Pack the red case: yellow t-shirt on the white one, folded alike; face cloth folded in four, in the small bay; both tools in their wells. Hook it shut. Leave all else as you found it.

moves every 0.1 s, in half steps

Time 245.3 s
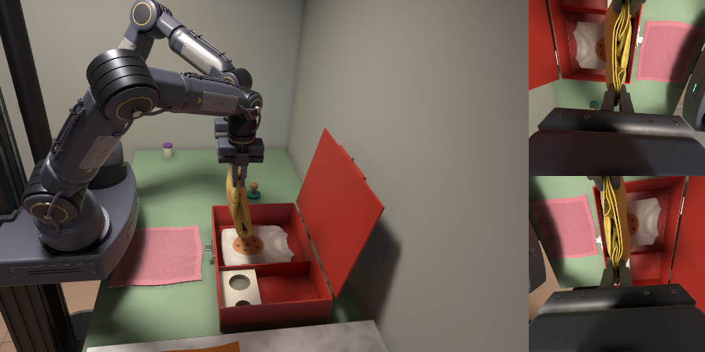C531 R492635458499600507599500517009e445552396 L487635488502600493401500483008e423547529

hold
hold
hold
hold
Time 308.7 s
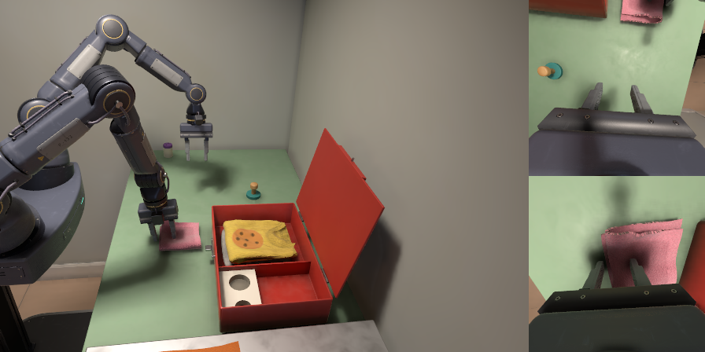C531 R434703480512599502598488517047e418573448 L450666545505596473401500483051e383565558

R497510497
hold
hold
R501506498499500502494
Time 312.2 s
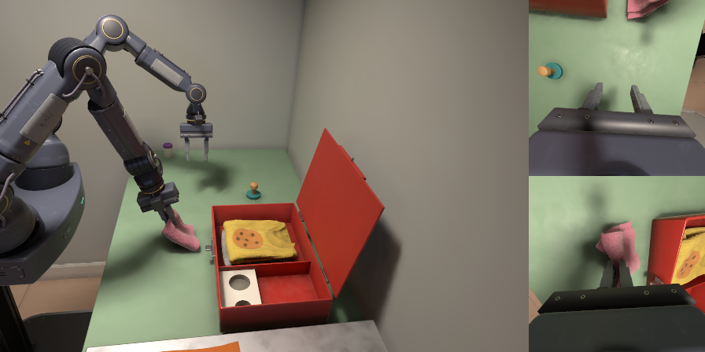C531 R441686479533594506593467517009e401559451 L450666545505596473401500483051e383565558

R512456486503502484500
R515458479503502487500
R517460477502500488500
R517460477502500488500
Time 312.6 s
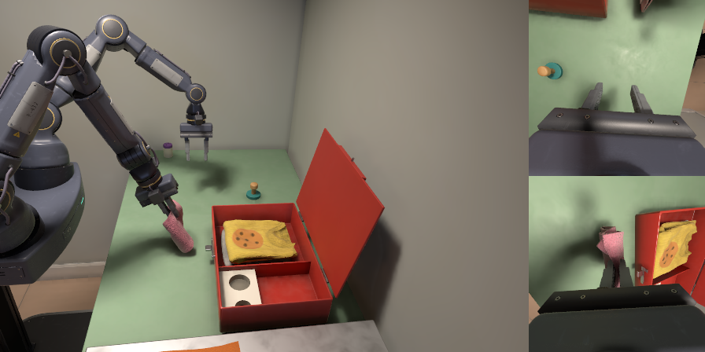C531 R444677476542591507589458516009e392553451 L450666545505596473401500483051e383565558

R517458480503500487500
R518456479502500486500
R518458479500500487500
R515462479502500488500
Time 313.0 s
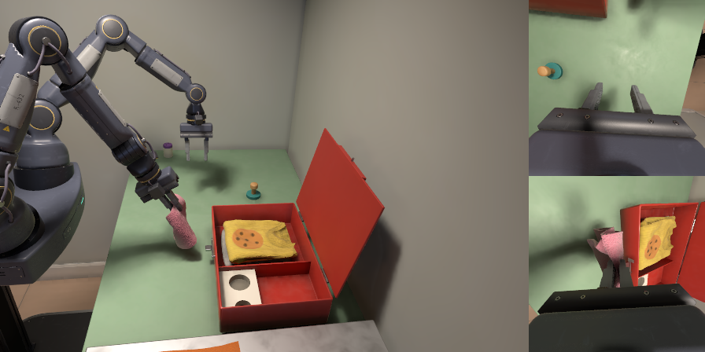C531 R448669472549587508586450515009e383549451 L450666545505596473401500483051e383565558

R510476485
hold
R500498497
R498498499
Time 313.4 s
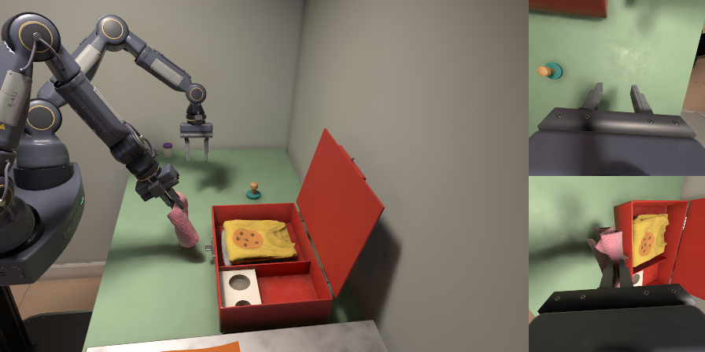C531 R450665470552585509584447515009e381548451 L450666545505596473401500483051e383565558

hold
hold
hold
hold
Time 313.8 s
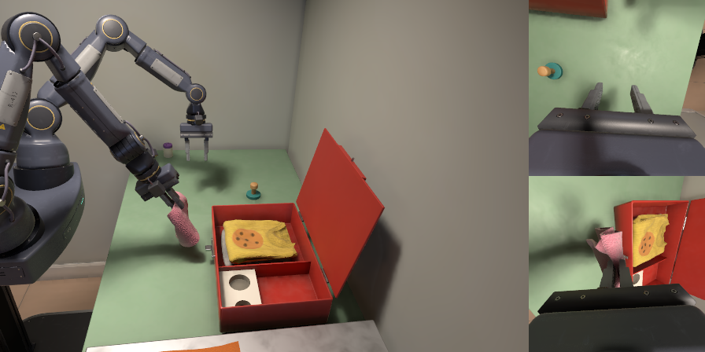C531 R450665470552585509584447515009e381548451 L450666545505596473401500483051e383565558

hold
hold
hold
hold
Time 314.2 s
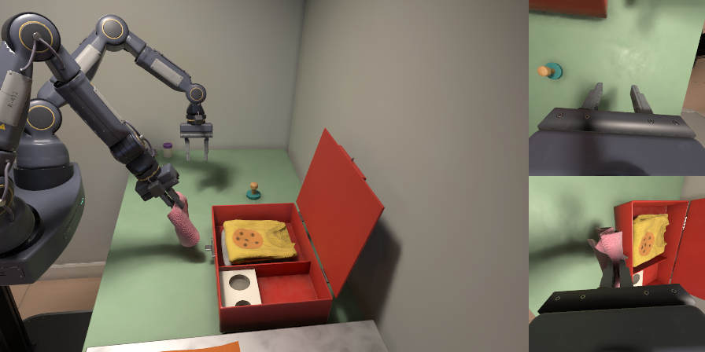C531 R450665470552585509584447515009e381548451 L450666545505596473401500483051e383565558

hold
hold
R513484485500500497500
R526470472501500496500
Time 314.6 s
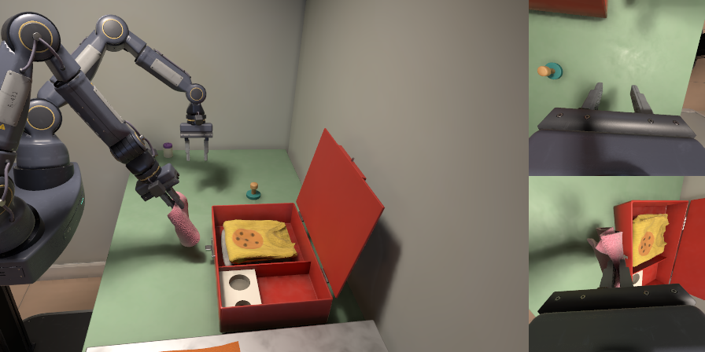C531 R451664469552585509583447515009e381548449 L450666545505596473401500483051e383565558

R533466468
R532466469501500496500
R529466469
R530464468
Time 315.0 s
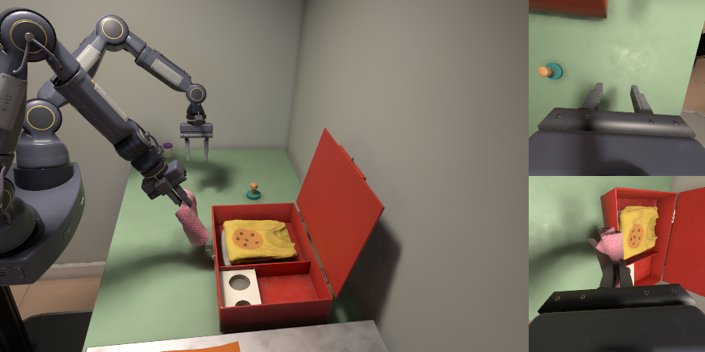C531 R457657463554584509582445515009e387543436 L450666545505596473401500483051e383565558

R532466469501500496500
R533468468
R539480467501500496500
R548490462501500496500
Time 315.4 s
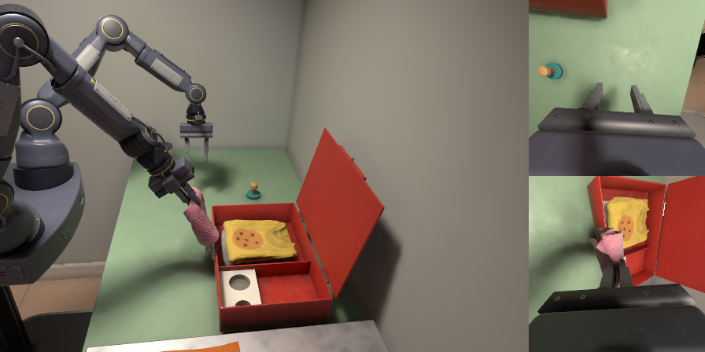C531 R465652456555583510581444515009e391542424 L450666545505596473401500483051e383565558

R554496462502500494500
R555494460501500493500
R552494460501500493500
R551496462
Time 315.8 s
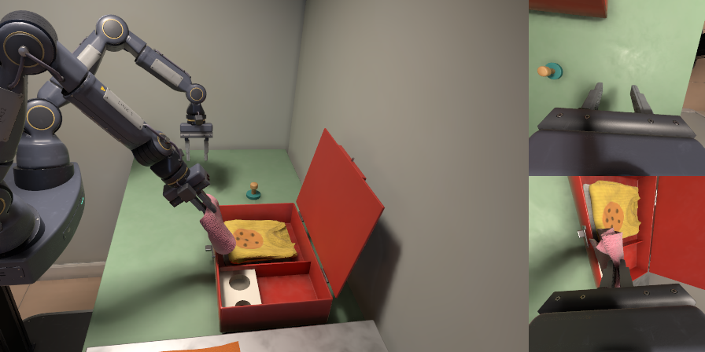C531 R475651449558581510579441515009e397544420 L450666545505596473401500483051e383565558

R552496460501502496500
R552494460501500493500
R552494460501500493500
R551494462502500494500
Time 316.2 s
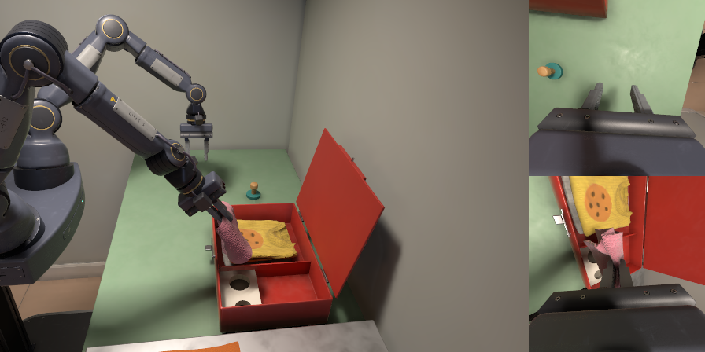C531 R488651440561579511577438514009e403547413 L450666545505596473401500483051e383565558

R552496460502500494500
R552498463501500493500
R550504475501500493500
R547510488502500491500
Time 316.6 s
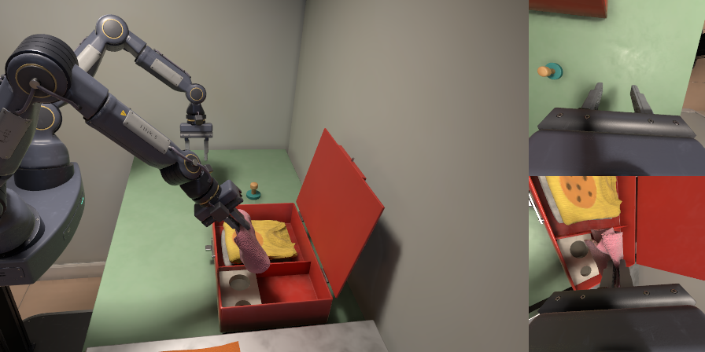C531 R498651433563576511575436513009e409551407 L450666545505596473401500483051e383565558

R548512493502500491500
R546512495501500490500
R546512492502500491500
R546512495502500491500
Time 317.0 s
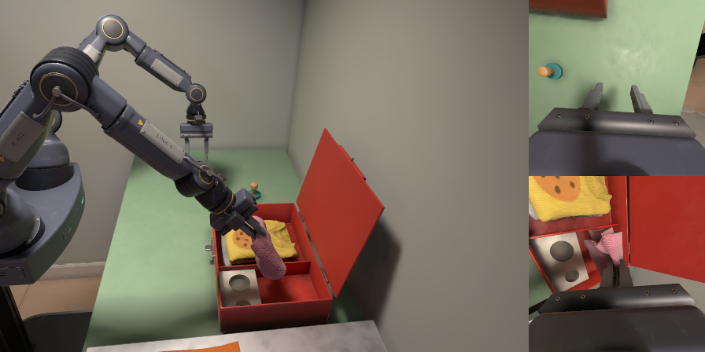C531 R510655431568572512571431513009e416557411 L450666545505596473401500483051e383565558

R546512492502500491500
R548512493501500490500
R546512492501500490500
R545514494502500491500
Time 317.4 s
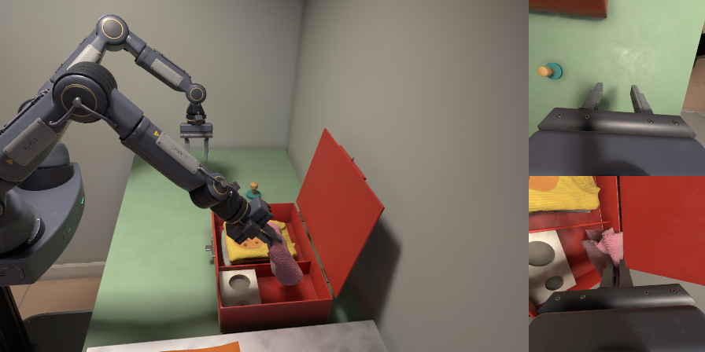C531 R519658430571569513568427512009e422563416 L450666545505596473401500483051e383565558

R535518496501500493500
R523522498501500493500
R519524503
R517524501501500493500
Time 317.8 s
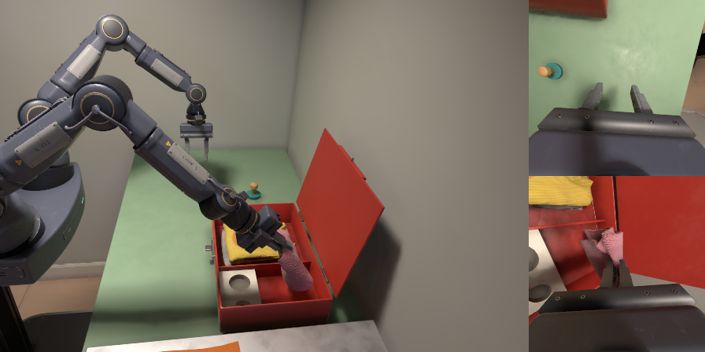C531 R527663430575565513564424512008e426570422 L450666545505596473401500483051e383565558

R516526500
R517524501501500493500
R517526499
R517526501501500496500
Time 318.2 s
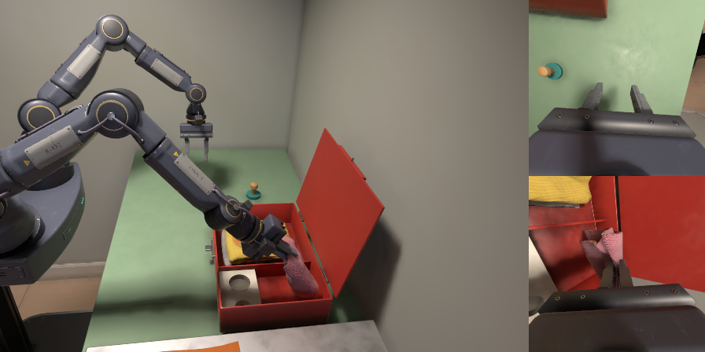C531 R530669430577563514562422511008e429578429 L450666545505596473401500483051e383565558

R508514499501500496500
R501504498
hold
hold
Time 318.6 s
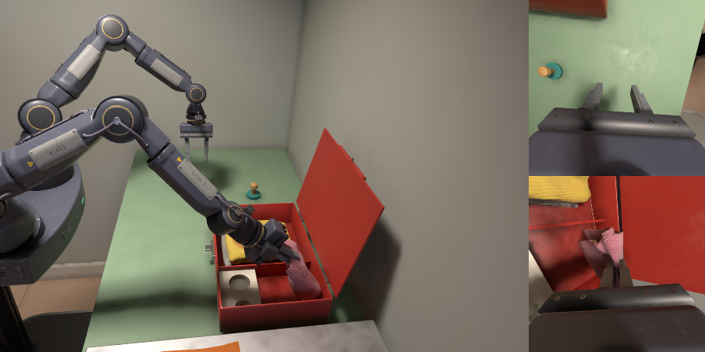C531 R532672431578561514560421511008e430581431 L450666545505596473401500483051e383565558

hold
hold
hold
hold
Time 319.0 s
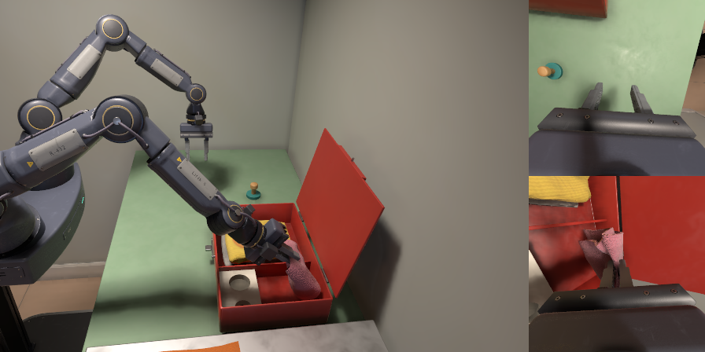C531 R532672431578562514561421511008e430581431 L450666545505596473401500483051e383565558

hold
hold
hold
hold
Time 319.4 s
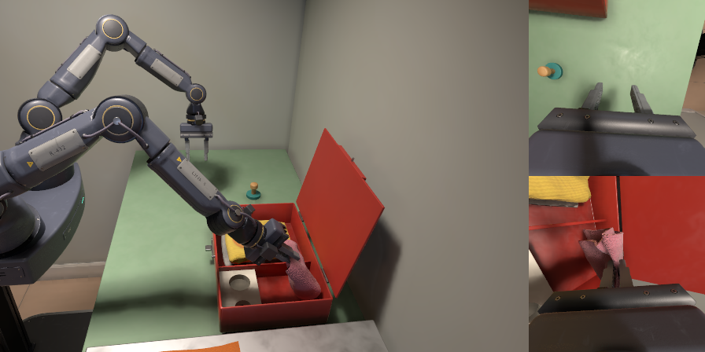C531 R532672431578562514561421511008e430581431 L450666545505596473401500483051e383565558

hold
hold
hold
hold
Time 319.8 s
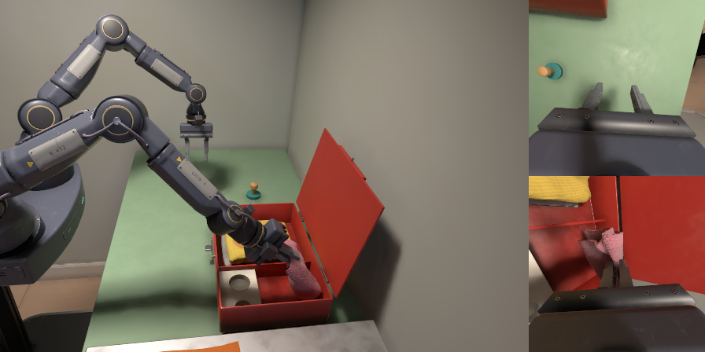C531 R532672431578562514561421511008e430581431 L450666545505596473401500483051e383565558

hold
hold
R508506497
R518512492
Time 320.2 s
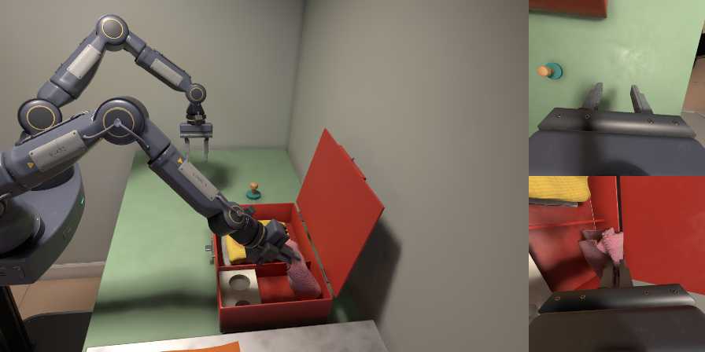C531 R533673430578562514561421511008e431581430 L450666545505596473401500483051e383565558

R522516490
R521514491
R518514494
R517510499
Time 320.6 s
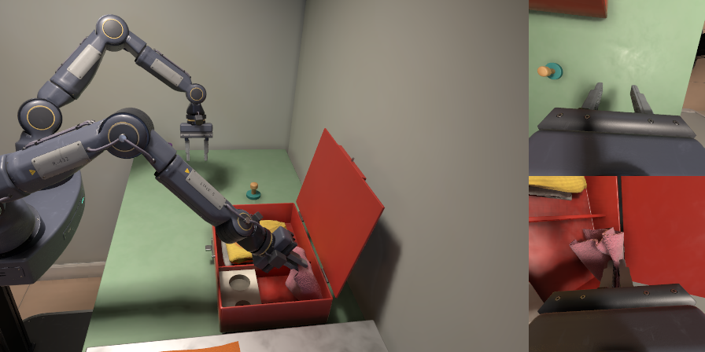C531 R538676429578562514561421511008e434586426 L450666545505596473401500483051e383565558

R516510503
R516510503
R516510503
R516508500
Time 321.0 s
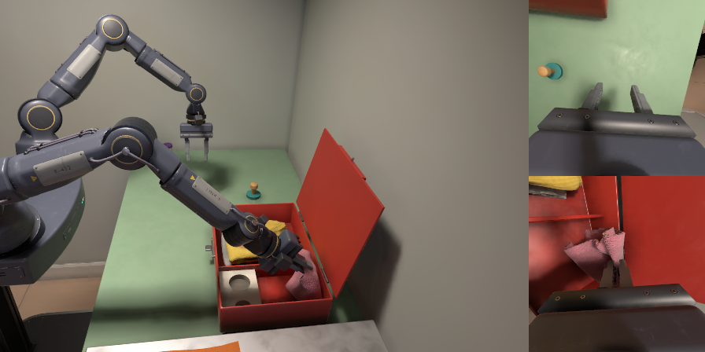C531 R542679430578562514561421511008e436591422 L450666545505596473401500483051e383565558

R508508499
R501506498
R497504500
R494504500
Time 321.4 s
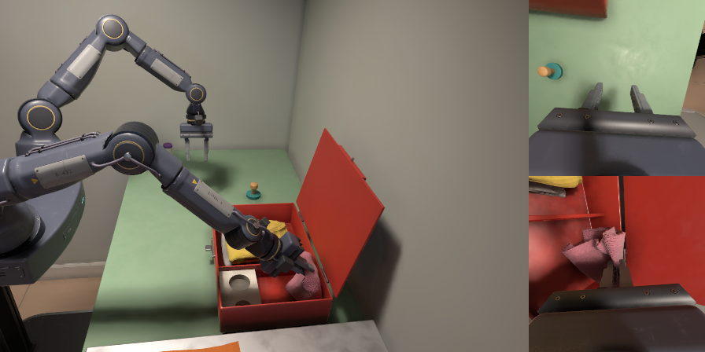C531 R542681430578562514561421511008e437593422 L450666545505596473401500483051e383565558

R491506498500500500500
R487504497
R484504494499500502500
R483504496500500503500
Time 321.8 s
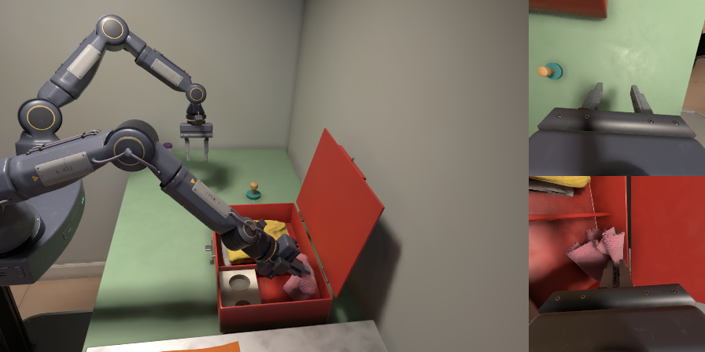C531 R540682429577563513562422511008e437592424 L450666545505596473401500483051e383565558

R483502496500500503500
R481504497500500503500
R481508497499500504500
R480510496499500504500
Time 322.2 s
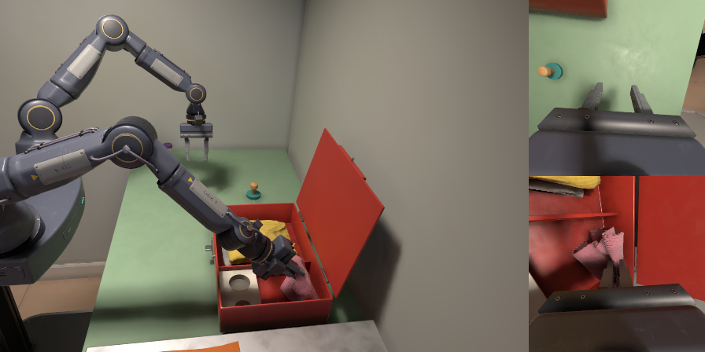C531 R536684429575565513564424512008e436591424 L450666545505596473401500483051e383565558

R480510496499500504500
R480510496500500506500
R480512496499500507500
R481510494498500506500
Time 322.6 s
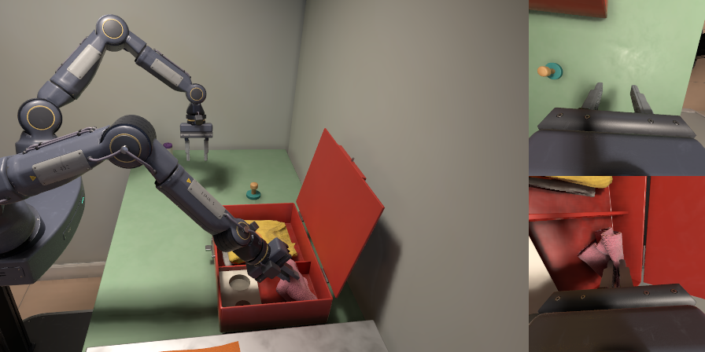C531 R533686428572569513567427512008e436589422 L450666545505596473401500483051e383565558

R486506498499500504500
hold
hold
hold
hold
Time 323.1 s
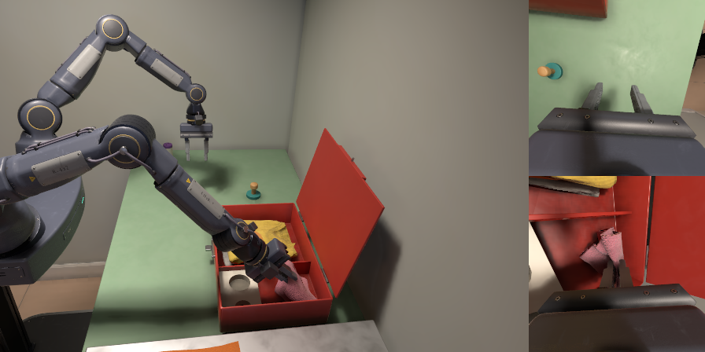C531 R532687428571570513568428512008e436589421 L450666545505596473401500483051e383565558

R494500498
hold
hold
hold
hold
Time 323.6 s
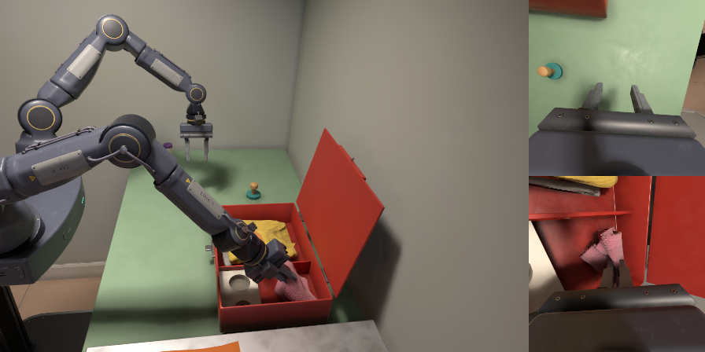C531 R531687428571570513568428512008e436589421 L450666545505596473401500483051e383565558

R490488499
R484476497
R481470497
R483472496
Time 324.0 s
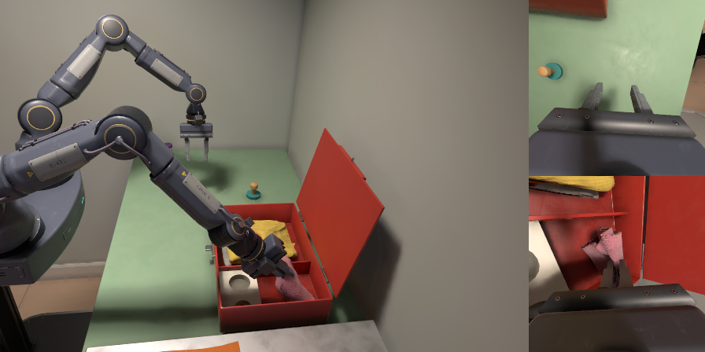C531 R529682428571569513568428512008e434585422 L450666545505596473401500483051e383565558

R484474497
R481474497
R473480495500500503500
R462490492499502504500
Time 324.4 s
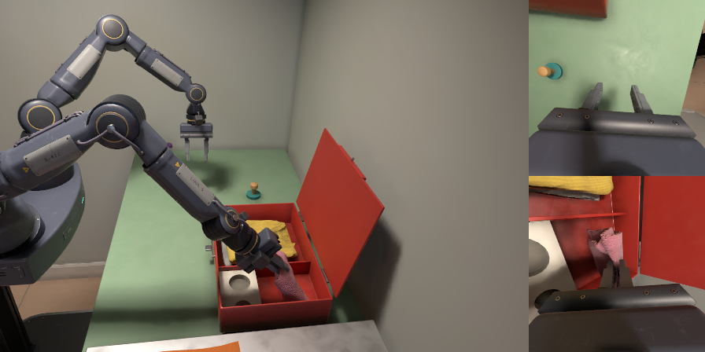C531 R525678426570570512569429512008e431579422 L450666545505596473401500483051e383565558

R460496492499500507500
R460498495499500507500
R460496492499500507500
R460498495499500507500
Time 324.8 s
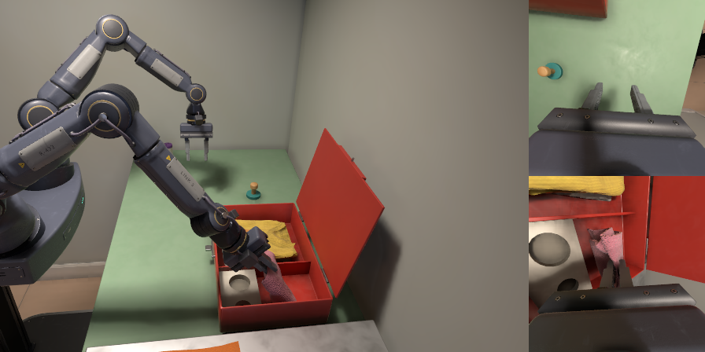C531 R517677425567574512572432513008e428573422 L450666545505596473401500483051e383565558

R465502494499500507500
R470510495499500507500
R474512494499500507500
R474512494498500509500
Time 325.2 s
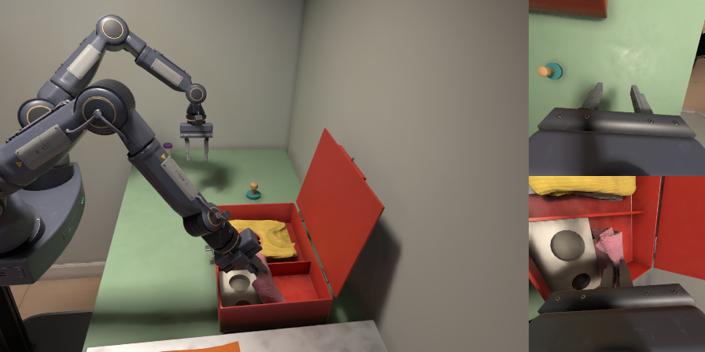C531 R511679424563577511576436513008e427571421 L450666545505596473401500483051e383565558

R474512496498500509500
R473512495499500507500
R473512495499500507500
R474512496498500509500
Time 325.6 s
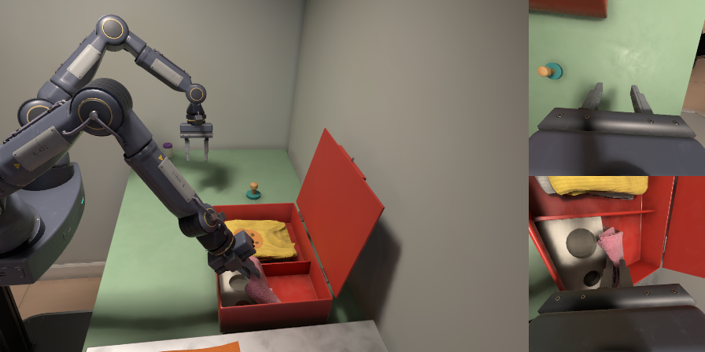C531 R507681424559580510578440514008e427570417 L450666545505596473401500483051e383565558

R475518495498500509500
R478520495499500510500
R480522496499500510500
R481518494498500509500
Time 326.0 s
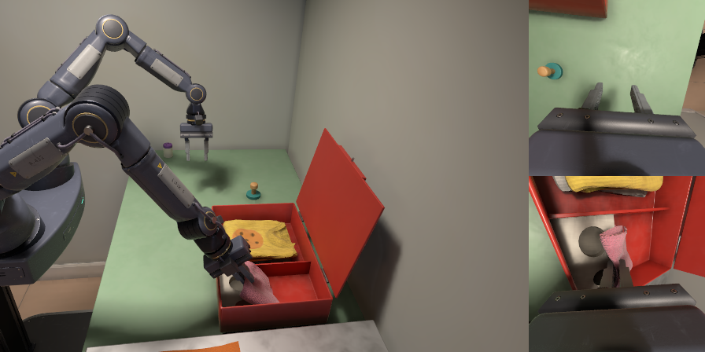C531 R502686423553584509583446514008e428571408 L450666545505596473401500483051e383565558

R479520497498500509500
R479518497499500510500
R479520497498500512500
R483518496499500510500
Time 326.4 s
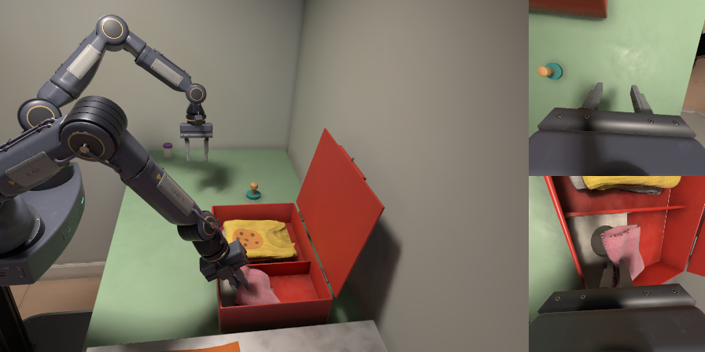C531 R499690422548588508586452515008e429574400 L450666545505596473401500483051e383565558

R487512500
R493504499500500503500
hold
hold
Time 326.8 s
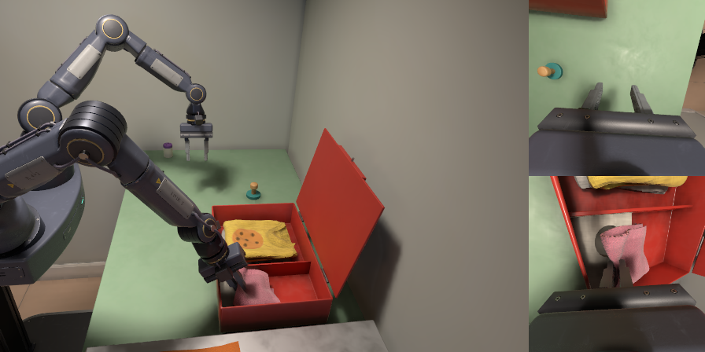C531 R498691422546588508587453515008e429575398 L450666545505596473401500483051e383565558

hold
R504500501
R513502503
R519504503
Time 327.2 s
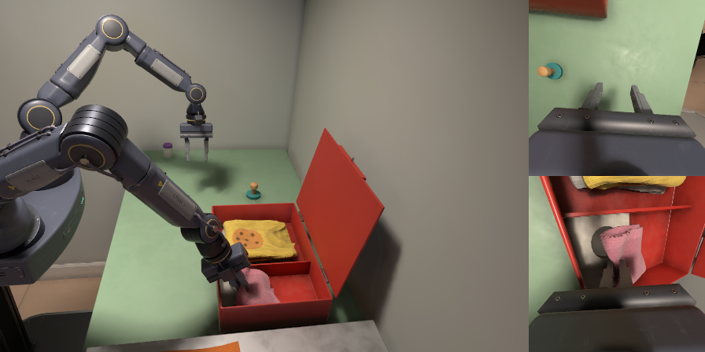C531 R500691422546588508587453515008e430576397 L450666545505596473401500483051e383565558

R519502503
R519502503
R519502503
R520502504500500497500
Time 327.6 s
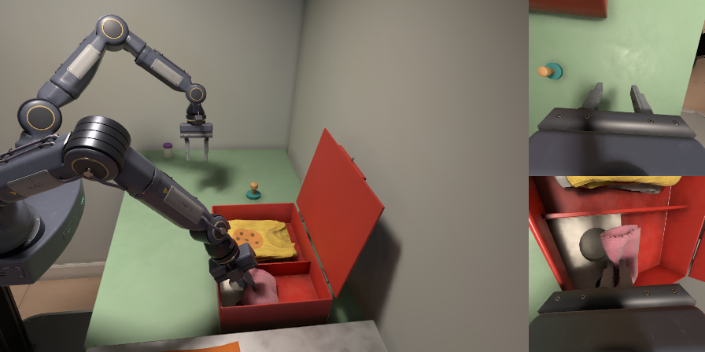C531 R505692423546588508587453515008e432580394 L450666545505596473401500483051e383565558

R520502504501500496500
R519502506501500496500
R520502504500500494500
R521502503500500494500
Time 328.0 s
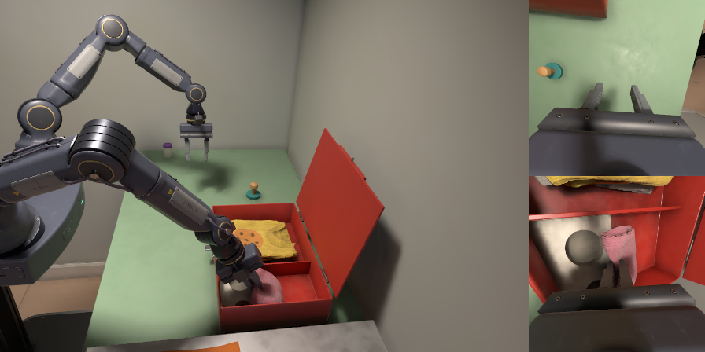C531 R510692424550586508585449515008e433582396 L450666545505596473401500483051e383565558

R521502503502500494500
R520502504502500494500
R520502504501500493500
R517504504
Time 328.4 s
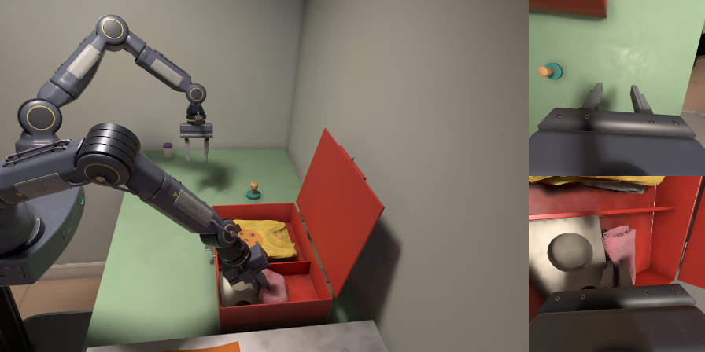C531 R514693425553584509583446514008e435585398 L450666545505596473401500483051e383565558

R516504503500500494500
R514504499501500493500
R514504502
R513506503501500496500
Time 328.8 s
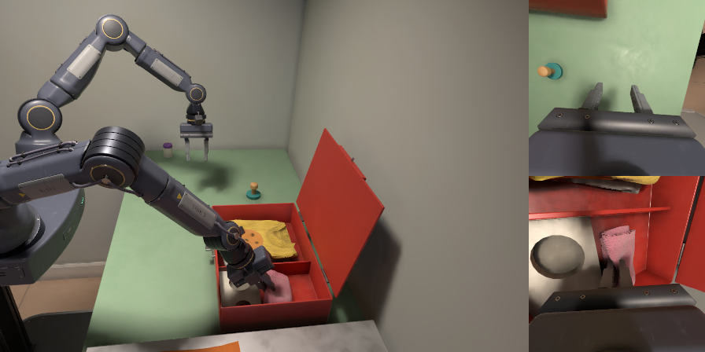C531 R518694426556582510581443514008e436587400 L450666545505596473401500483051e383565558

R512506502501500493500
R507502501
hold
hold
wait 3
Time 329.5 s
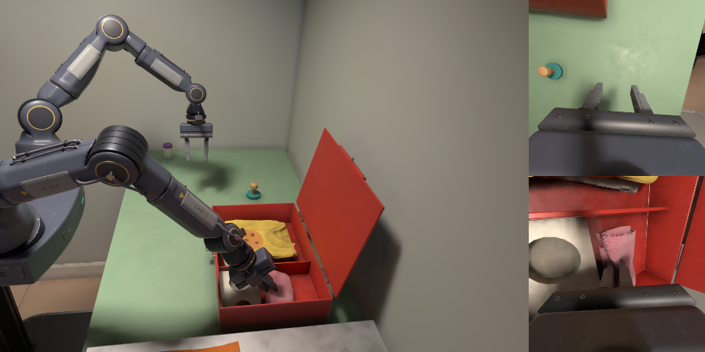C531 R519696426558581510580441514008e437588403 L450666545505596473401500483051e383565558

R500496500
hold
R501498498
hold
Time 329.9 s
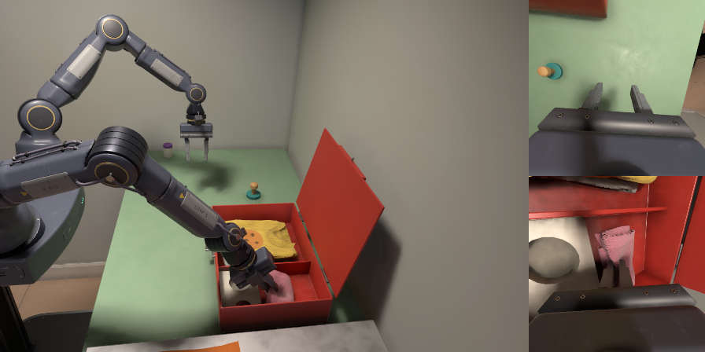C531 R520695426558581510580441514008e437589403 L450666545505596473401500483051e383565558

hold
R503494503499500504500
R507488504498500509500e502530439
R511486499498500512500e503534444
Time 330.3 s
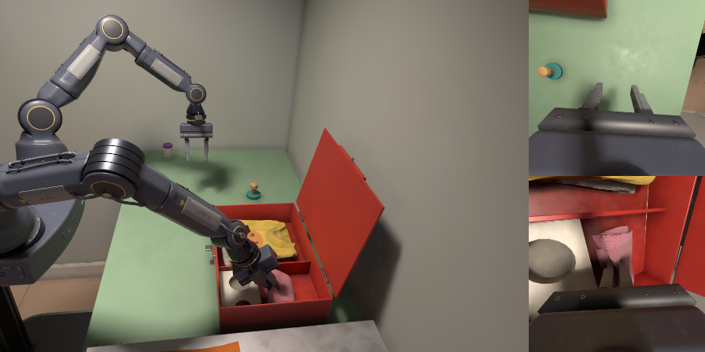C531 R521694426554584509582445515008e437591396 L450666545505596473401500483051e383565558

R508486499499500510500e505528470
R509486502499500510500
R507488504498500512500
R509488505498500512500
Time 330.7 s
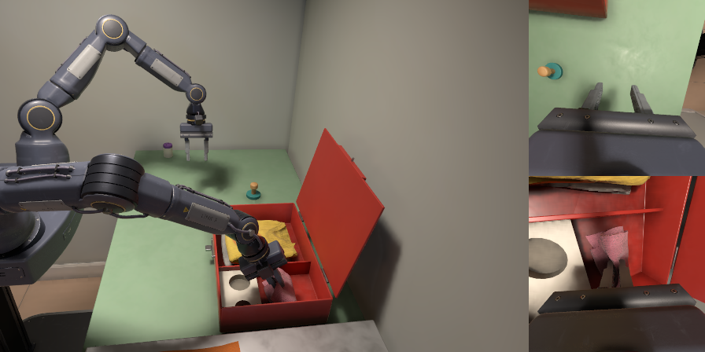C531 R523691427547588508587452515008e437596392 L450666545505596473401500483051e383565558

R509488502498500512500
R512490502498500514500
R512492502497500519500
R513494503496500520500
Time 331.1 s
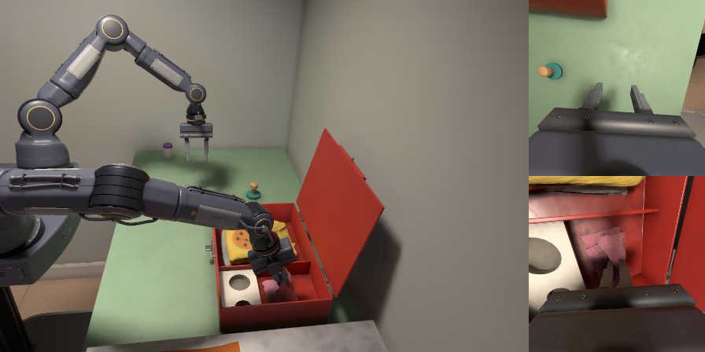C531 R526690427538592507591461516008e439602394 L450666545505596473401500483051e383565558

R513494503496500517500
R513492503496500517500
R512492502497500519500
R509494502497500516500
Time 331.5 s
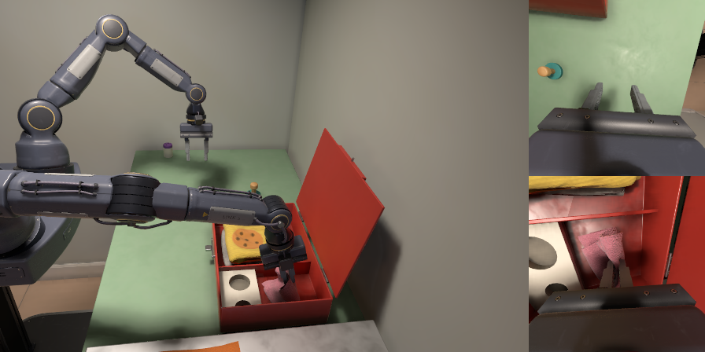C531 R530689428525597504595474517008e442612403 L450666545505596473401500483051e383565558

R503496500498500512500
hold
hold
hold
hold
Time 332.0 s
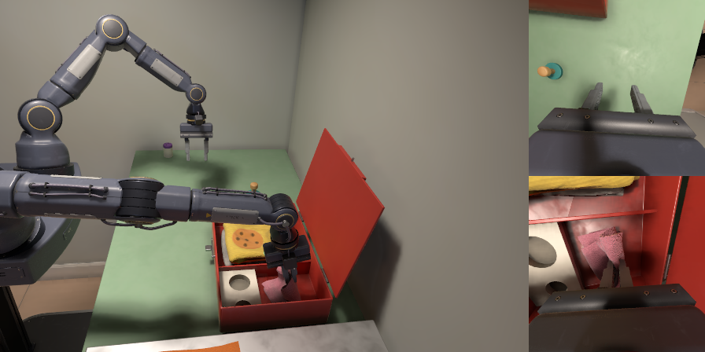C531 R531688428521598504596479517008e442618411 L450666545505596473401500483051e383565558

R494488498501500493500
R491478498502500486500
R490470494504500483500
R491470498504500483500
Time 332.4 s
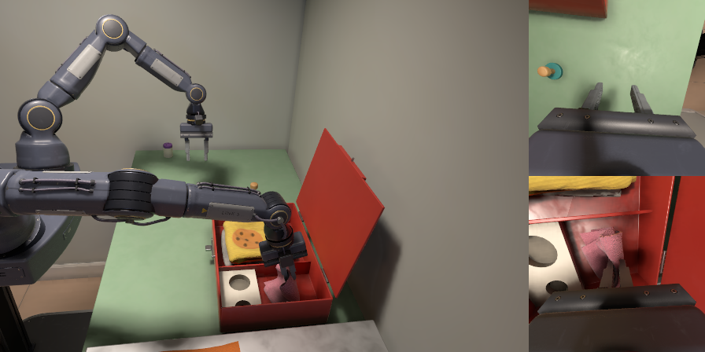C531 R530685428529596505594470517008e441607400 L450666545505596473401500483051e383565558

R491470498504500480500
R493468499504500477500
R494468498504500477500
R498468499505500475500
